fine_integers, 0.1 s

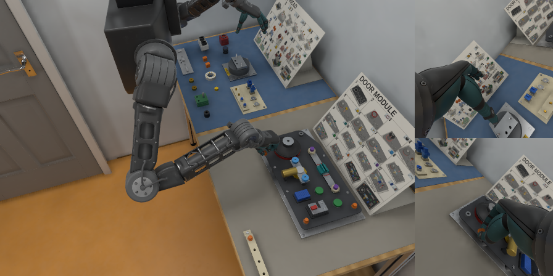R 376 -286 88, 2 1 -100, 89 45 2, 1, tips 15 35 124, 16 57 125, 7 45 63, -11 43 55. L 417 252 254, 0 0 -100, -98 20 0, 96, tips 15 12 123, 21 -106 124, 4 -106 125, -13 -107 122. Base. Camera 161 -1026 1097, 0 64 -77, 99 -10 -8
37553,-28620,8808,16415,26594,253,103,1532,3472,12383,1601,5666,12500,693,4486,6274,-1077,4304,5531,41724,25164,25407,19903,-24307,86,9600,1505,1207,12306,2104,-10571,12421,396,-10625,12528,-1255,-10684,12157,0,0,0

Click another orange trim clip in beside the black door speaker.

38968,-23785,8508,15832,26949,258,0,1610,4713,11968,1785,4522,12065,690,4492,6272,-1080,4307,5523,41728,25168,25410,19894,-24302,108,9600,1509,1202,12308,2108,-10571,12422,398,-10625,12529,-1252,-10686,12156,-14,-4,0
